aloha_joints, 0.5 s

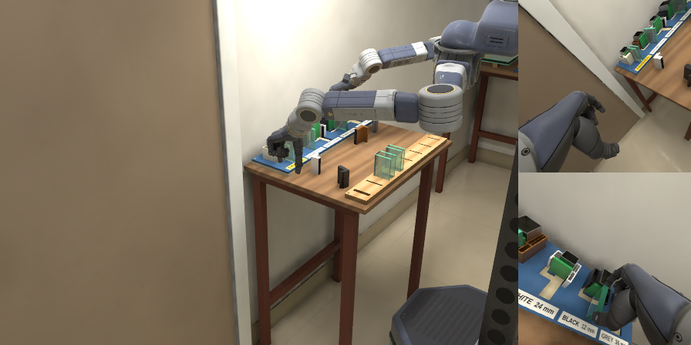R joints 17 69 -87 75 33 -71 67, 606 -41 102, 2 -3 -100, 100 -4 2, 33, tips 14 14 124, 15 79 125, 7 45 63, -10 43 56, -22 42 51. L joints 103 89 -96 83 115 -55 -45, 390 539 179, 0 0 -100, -96 26 0, 43, tips 15 -7 125, 15 -86 125, 6 -43 74, -10 -40 66, -21 -39 59. Torso joints 643. Base. Camera -464 1627 880, 59 -66 -46, -76 -65 -3
[1.795, 1.554, -1.677, 1.446, 2.006, -0.955, -0.779, 0.45, 0.015, -0.007, 0.125, 0.015, -0.086, 0.125, 0.006, -0.043, 0.074, -0.010, -0.040, 0.066, -0.021, -0.039, 0.059, 0.299, 1.206, -1.524, 1.313, 0.584, -1.241, 1.171, 0.34, 0.014, 0.014, 0.124, 0.015, 0.079, 0.125, 0.007, 0.045, 0.063, -0.010, 0.043, 0.056, -0.022, 0.042, 0.051, 0.643, 0.000, 0.000, 0.000]

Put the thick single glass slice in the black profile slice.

[1.794, 1.554, -1.676, 1.442, 2.007, -0.957, -0.781, 0.45, 0.015, -0.007, 0.125, 0.015, -0.087, 0.126, 0.006, -0.043, 0.074, -0.010, -0.040, 0.066, -0.021, -0.040, 0.059, 0.518, 1.118, -1.483, 1.395, 0.685, -1.010, 1.089, 0.18, 0.016, 0.044, 0.117, 0.018, 0.050, 0.118, 0.007, 0.044, 0.063, -0.011, 0.042, 0.056, -0.022, 0.042, 0.051, 0.642, 0.000, 0.000, 0.000]
